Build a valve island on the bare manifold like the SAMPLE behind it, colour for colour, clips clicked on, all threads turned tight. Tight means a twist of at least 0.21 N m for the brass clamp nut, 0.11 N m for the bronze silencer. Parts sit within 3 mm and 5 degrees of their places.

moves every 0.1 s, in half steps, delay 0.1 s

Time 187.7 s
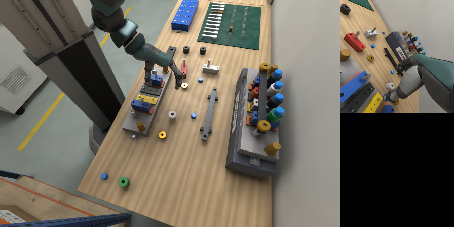C559 R499606347506598479599492488080t515499624i521594626m504594625e486471349

R591508558511490493500
R590508556511492493500
R590510556511494495500
R590508556511494495500
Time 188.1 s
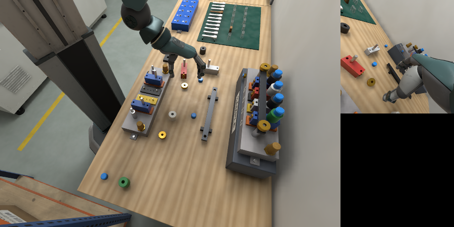C559 R516608357510599486599489493080t515499624i521594626m504594625e490471361

R590508556511496495500
R590508556511496495500
R587508552511498495500
R580506548511500495500
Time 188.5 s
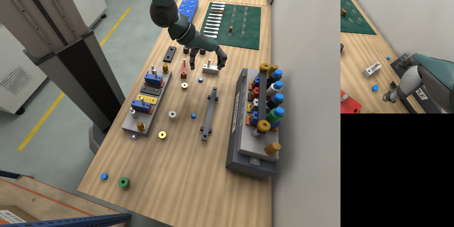C559 R537610369513599495599486495080t515499624i521594626m504594625e492474370

R562506540509500496500
R542504529505500497500
R522502515
hold
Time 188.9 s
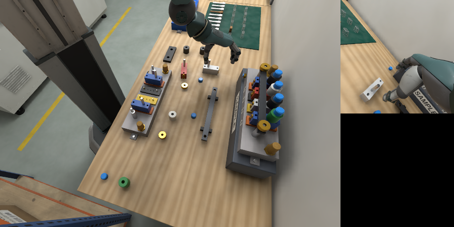C559 R545611374515599499599485494080t515499624i521594626m504594625e493476374

R500498500500500500500
hold
hold
hold
R498522500
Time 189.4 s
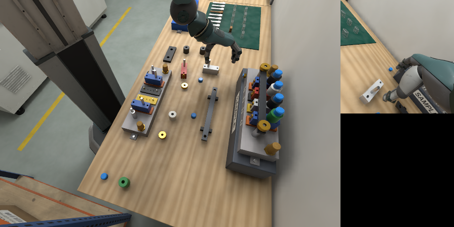C559 R545611374515599499599485494080t515499624i521594626m504594625e493476374

R498544499
R498556499
R498554500
R496546507
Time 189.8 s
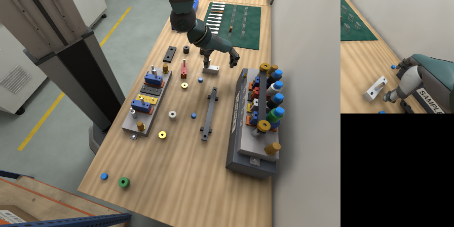C559 R544620374515599499599485494080t515499624i521594626m504594625e494486374

R496532516500496500500
R497516530500494500500
R500506541500492498500
R503500547500490498500t500501500
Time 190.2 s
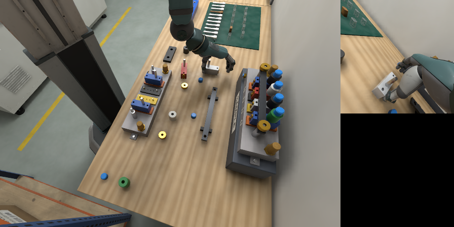C559 R544626380515599500599485498080t515499624i521594626m504594625e494491377

R507500546500490500500
R512498538500492500500
R512498530500494500500
R509500518
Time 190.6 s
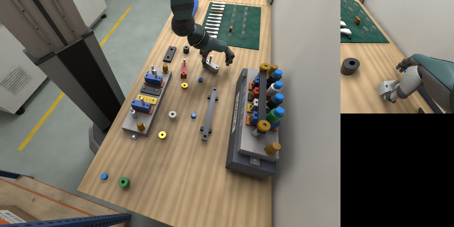C559 R546625387515599500599485504079t515500624i521594626m504594625e494491382

R504498507
R498484499
R496466493500502500500
R496448493
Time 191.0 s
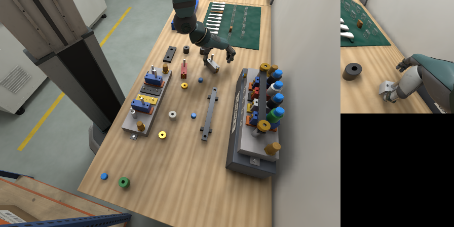C559 R546623388515599500599485505079t515500624i521594626m504594625e494488382

R497442495
R497450497
R497462497
R500480498
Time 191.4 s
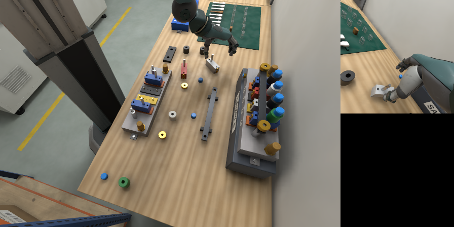C559 R546612387515599500599485504079t515500624i521594626m504594625e493477382

hold
R500500500
hold
hold
hold
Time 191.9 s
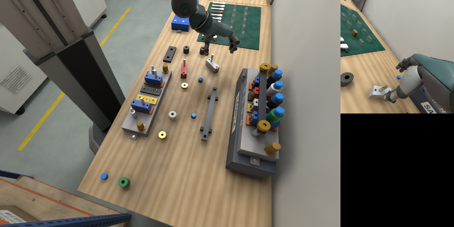C559 R545611387515599500599485504079t515500624i521594626m504594625e493477382

R500520500
R500542502
R499554502
R501554504
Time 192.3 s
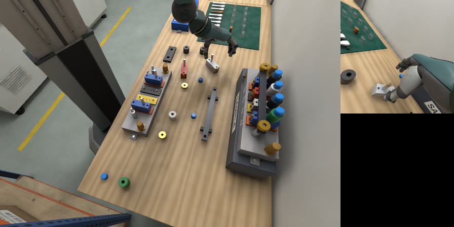C559 R546618388515599500599485504079t515500624i521594626m504594625e494483382

R504544507
R510532514500498500500
R518516522500496500500
R528506528500494500500
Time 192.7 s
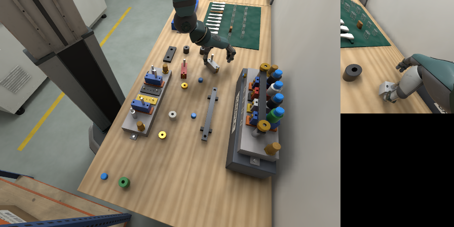C559 R548625391515599501599485506079t515500624i521594626m504594625e494491384

R536500528500494500500
R539498523
R541498516
R544498510
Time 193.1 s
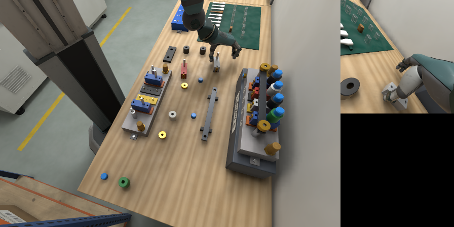C559 R556625395514599501599486508079t515500624i521594626m504594625e494493386

R546500501
R546500493
R541500483500502498500
R538498480500504498500
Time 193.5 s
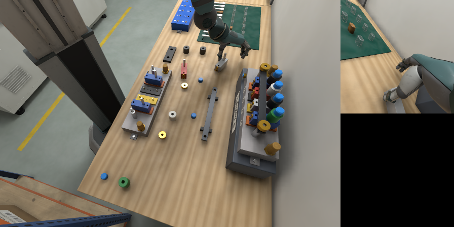C559 R565625394515599501599485508079t515500624i521594626m504594625e494497385

R530500478500504500500
R522500480500504500500
R513500486
R505496495
